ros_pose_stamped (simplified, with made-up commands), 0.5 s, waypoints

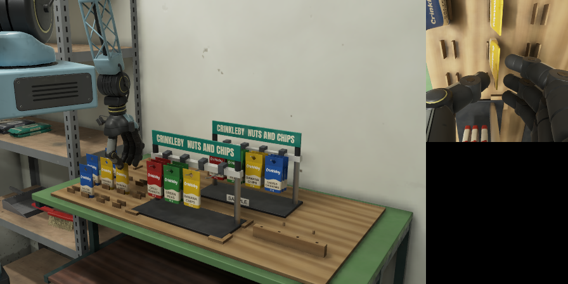R 506 440 133, 10 3 -99, 95 29 11, 18, tips 0 -22 176, 30 19 178, 0 19 178, -30 20 178. Camera -186 -925 614, 60 75 -26, 78 -62 0
pose: {position: {x: 0.5058, y: 0.4403, z: 0.1334}, orientation: {x: 0.595, y: 0.802, z: 0.044, w: 0.031}}
gripper: {position: 0.0182}
thumb: {thumb_x: 0.0000, thumb_y: -0.0221, thumb_z: 0.1760}
index: {index_x: 0.0303, index_y: 0.0192, index_z: 0.1782}
middle: {middle_x: 0.0000, middle_y: 0.0194, middle_z: 0.1783}
ring: {ring_x: -0.0303, ring_y: 0.0195, ring_z: 0.1782}

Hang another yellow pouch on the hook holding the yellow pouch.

pose: {position: {x: 0.5056, y: 0.4407, z: 0.1332}, orientation: {x: 0.596, y: 0.801, z: 0.044, w: 0.031}}
gripper: {position: 0.0032}
thumb: {thumb_x: 0.0000, thumb_y: -0.0147, thumb_z: 0.1760}
index: {index_x: 0.0303, index_y: 0.0116, index_z: 0.1783}
middle: {middle_x: 0.0000, middle_y: 0.0104, middle_z: 0.1784}
ring: {ring_x: -0.0303, ring_y: 0.0119, ring_z: 0.1782}
